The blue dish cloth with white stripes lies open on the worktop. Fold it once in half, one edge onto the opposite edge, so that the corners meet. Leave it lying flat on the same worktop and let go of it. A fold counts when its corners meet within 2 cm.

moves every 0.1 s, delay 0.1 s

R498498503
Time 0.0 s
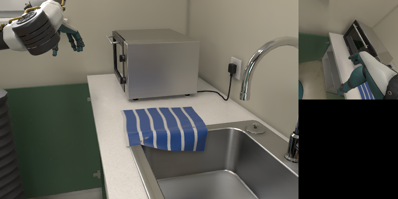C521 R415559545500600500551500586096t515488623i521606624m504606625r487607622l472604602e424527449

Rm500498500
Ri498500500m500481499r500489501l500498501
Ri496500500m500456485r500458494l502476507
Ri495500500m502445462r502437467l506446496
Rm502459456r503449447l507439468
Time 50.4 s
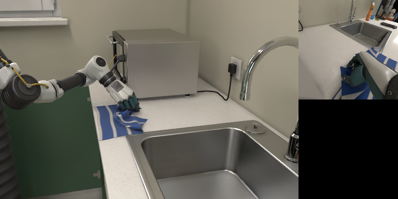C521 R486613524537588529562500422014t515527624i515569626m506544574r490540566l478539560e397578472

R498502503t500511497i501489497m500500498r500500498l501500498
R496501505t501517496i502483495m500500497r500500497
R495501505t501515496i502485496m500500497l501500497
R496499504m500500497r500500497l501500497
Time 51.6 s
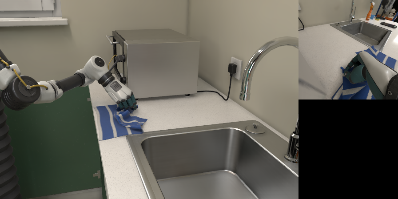C521 R484614527536589529562500422000t516540622i517555624m507544565r490540558l479540553e395580474

R492481499507501496500t499504499i500495499r500501499l500501499
R485473499505502496500t499501500i500499500
R478470501501504497500t499500500m500500502r500501501l500500501
R472474504498505499500m500499503r500501502
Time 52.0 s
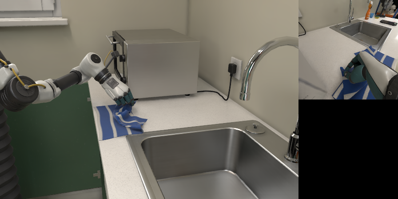C521 R481608526540585534561503421000t516539623i516554624m507545563r490541557l478541552e395578469

R467481506497506500500i500501500m500499504r500500503l501499502
R464490507499506499500t500499500m500499504l501499503
R464499507501506499500t500499501i500502501m500500504r500499503
R465510507501506499500l500500502
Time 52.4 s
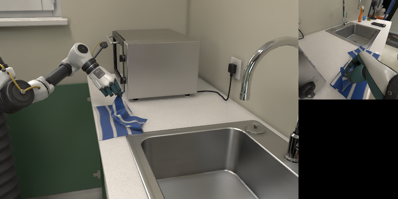C521 R468600528544585529554500416000t516539623i516555624m507544567r490541560l479540554e389583473

R469517506501506499500t500499501m500500503r500500502l500500502
R478521505501504499500t499496500i499503500m500500505r500499505l500499504
R487520504500503499500m500499504
R494512502t500497500m500500502r500500502l500500502
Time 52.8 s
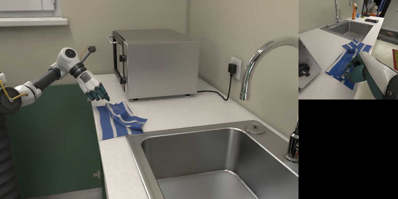C521 R456606530548584527547501412000t515537624i516557625m507544571r490541563l479540557e374590479

R498503501m500500501r500500501l500500501
hold
hold
R499491500501501501500
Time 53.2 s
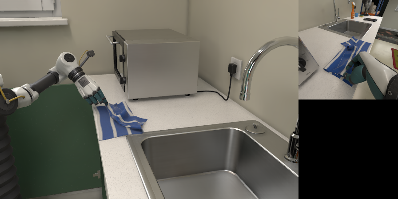C521 R455609530548584526546500411003t515534624i516559625m507543574r490540566l479539560e372590480

R500481498502501502500t500497500i500503500
R508476491501502504500i500504500
R519476482498502506500
R528481476495501507500t500495500i499505500
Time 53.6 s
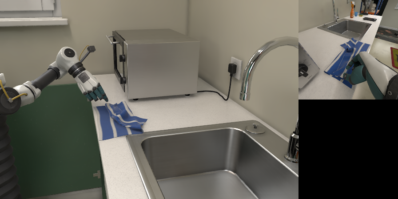C521 R456604529546585526545503411006t515532624i516562625m507543574r490540566l479539560e377589479

R532489474493500506500t500497500i499503500
R532494474492501506500t500493500i499506500
R532495473492502506500t500497500i500503500
R532494474493502506500t500494500i500506500
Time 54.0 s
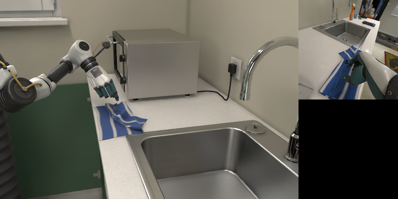C521 R469599518538591518543500410013t515527624i515566625m507544574r490540566l479539560e395578469

R534495473493503507500
R533499474493506509500
R533504474494509510500
R529511477496510512500
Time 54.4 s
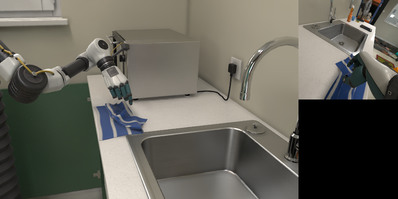C521 R483598506529596507539495408021t515522624i515572625m507544574r490540566l479539560e407568465

R525517481499510513500
R516520488500508512500
R506518495501505509500
R500511499501502505500
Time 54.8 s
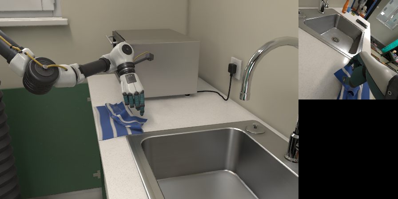C521 R493606497511599501526498404021t515522624i515572625m507544574r490540566l479539560e413565476

R498504500
hold
hold
hold
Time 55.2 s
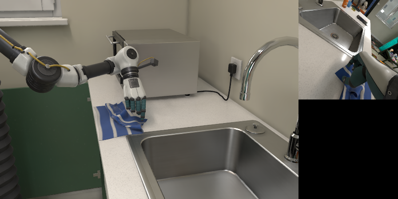C521 R493609497506600502525501403021t515522624i515572625m507544574r490540566l479539560e413565479

R499499500
R499504500
R499509500
R499511500
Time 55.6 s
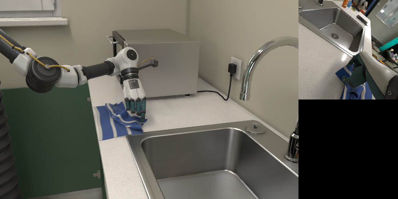C521 R493611497507600502525500403021t515522624i515572625m507544574r490540566l479539560e413565479

R499509501
R499505500
R498503500
hold
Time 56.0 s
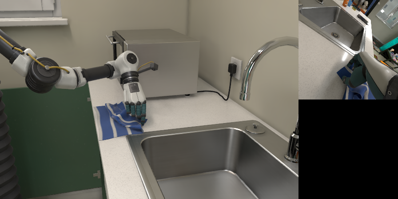C521 R493613497507600502525500403021t514522624i515572625m507543574r490540566l479539560e412566481

R498502500t501501500
R499502499t501506499i501495499m500500499r500500499l500500499
R499501498t501511498i501491498m500500497r500500497l501500497
R499501498t501513498i501489498
R499500498499500500500i501491498m500500497r500500497l501501497
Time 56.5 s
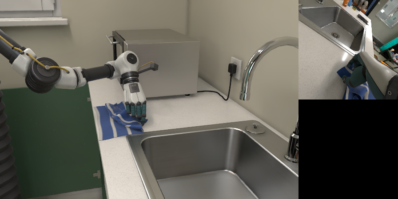C521 R494614496507600502525501403015t515526623i516568624m507544573r490540565l479539559e412566480

R499500498t501507499i501494499m500500497r500500497l501500497
R498499498t500505499i500495499m500500497l500500498
R498500497m500500497r500500497l500500498
R499500497t500503500i500497500m500500497r499500497l500500498
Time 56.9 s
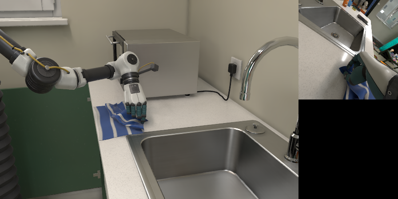C521 R494614496507600502525500403000t516537621i517559622m507544569r491540561l479539555e412566480

R499499498t500503500i500497500m500500497l500501498
R499500498t500503500i500497500m500500497r500501498l500501498
R499500497t500503500i500496500m500500497r500501498
R499500497t500504499m500501498l500501499
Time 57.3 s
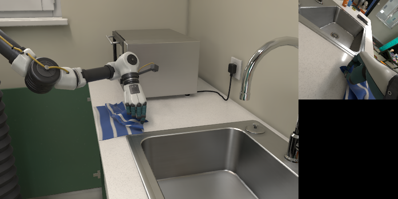C521 R494614495507600502525500403000t516540621i517556622m507543565r490540558l479540553e412566479

Ri501496499r500501499l500501499
R499501500t500506499i501495499
R499501500r500501499l500501499
Rr499501499
Rt501507498i501493498r499501499
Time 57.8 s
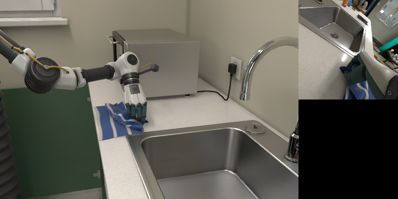C521 R494614494507600502525500403000t516540622i517555624m507544563r490541556l478542551e413566479

Rr500502499
Rt500508498
Rr500501500
Ri501493497
R497495498501501500500i501492497
R495485495503503500500t500508497
R492477490504503500500
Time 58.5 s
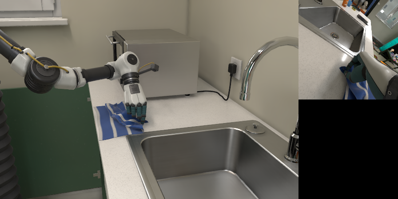C521 R494613494507600502524500403000t516540623i516555624m507544563r490543556l478542551e413566478

R487475486504502503500
R483479482503501508500t501508497
R482483480503500513500
R484490481503500516500
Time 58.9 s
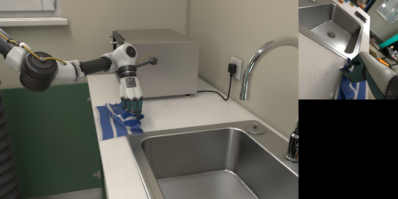C521 R489605488503600507521506402000t516540623i516555624m507544563r490543556l478542551e416557462

R485495483504502517500
R485500484504506516500
R484504483503509513500
R483508484498510506500
